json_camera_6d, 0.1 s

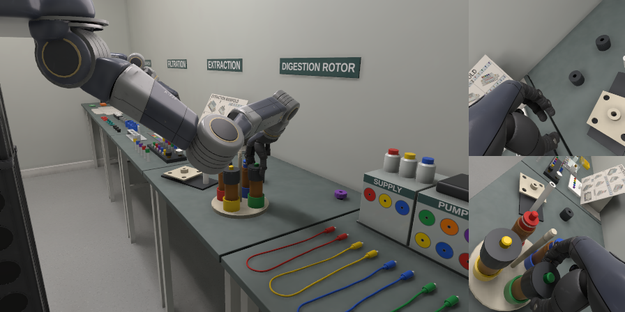R 70 40 1000, 1 96 28, -41 -25 88, 50, tips 15 14 124, 24 79 125, 6 80 125, -10 40 66, -21 39 59. L -264 -172 1318, 1 96 29, -93 11 -34, 23, tips 15 -28 124, 24 -66 125, 6 -66 125, -10 -40 66, -22 -39 60. Base. Camera 1245, -1 -96 -29
{"right": {"position": [0.070, 0.040, 1.000], "rotation": [-0.914, 0.119, -0.389, -0.406, -0.254, 0.878], "gripper": 0.050, "thumb": [0.015, 0.014, 0.124], "index": [0.024, 0.079, 0.125], "middle": [0.006, 0.080, 0.125], "ring": [-0.010, 0.040, 0.066], "little": [-0.021, 0.039, 0.059]}, "left": {"position": [-0.264, -0.172, 1.318], "rotation": [0.361, 0.266, -0.894, -0.932, 0.113, -0.343], "gripper": 0.023, "thumb": [0.015, -0.028, 0.124], "index": [0.024, -0.066, 0.125], "middle": [0.006, -0.066, 0.125], "ring": [-0.010, -0.040, 0.066], "little": [-0.022, -0.039, 0.060]}, "base": [0.000, 0.000, 0.000]}

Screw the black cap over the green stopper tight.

{"right": {"position": [0.070, 0.037, 1.001], "rotation": [-0.791, 0.183, -0.583, -0.611, -0.226, 0.758], "gripper": 0.045, "thumb": [0.015, 0.017, 0.124], "index": [0.024, 0.076, 0.125], "middle": [0.006, 0.076, 0.125], "ring": [-0.010, 0.041, 0.066], "little": [-0.022, 0.039, 0.059]}, "left": {"position": [-0.264, -0.172, 1.319], "rotation": [0.361, 0.265, -0.894, -0.932, 0.113, -0.343], "gripper": 0.023, "thumb": [0.015, -0.028, 0.124], "index": [0.024, -0.065, 0.125], "middle": [0.006, -0.066, 0.125], "ring": [-0.010, -0.040, 0.066], "little": [-0.021, -0.039, 0.060]}, "base": [0.000, 0.000, 0.000]}
